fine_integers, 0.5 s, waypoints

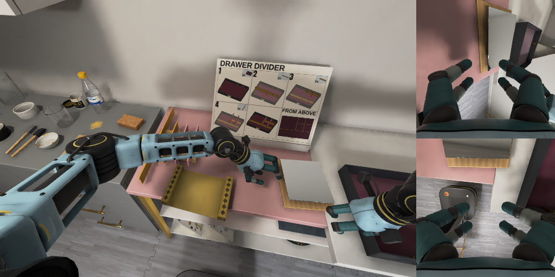R 326 -317 127, 8 1 -100, 11 -99 0, 46, tips 19 -31 115, 19 32 115, -19 31 115, -19 -31 115. L 460 -131 96, 7 -72 -69, 3 -69 72, 44, tips 19 30 131, 19 -31 131, -19 -31 131, -19 32 132. Base. Head 10 49. Camera 130 12 618, 65 11 -75, 17 -99 0
32568,-31664,12720,-31335,-1742,-1206,4641,1857,-3108,11523,1857,3153,11518,-1857,3119,11523,-1857,-3101,11480,45993,-13122,9601,23335,723,628,4434,1853,2982,13093,1857,-3072,13132,-1857,-3120,13112,-1857,3200,13151,0,0,0,1728,8478

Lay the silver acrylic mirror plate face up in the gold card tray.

32473,-31665,12689,-31325,-1742,-1207,4616,1857,-3106,11528,1857,3208,11497,-1857,3185,11510,-1857,-3171,11467,47735,-17285,6801,22562,2600,1132,4075,1853,2857,13091,1857,-2835,13120,-1857,-2913,13109,-1857,2840,13139,-5,17,3,1720,8478
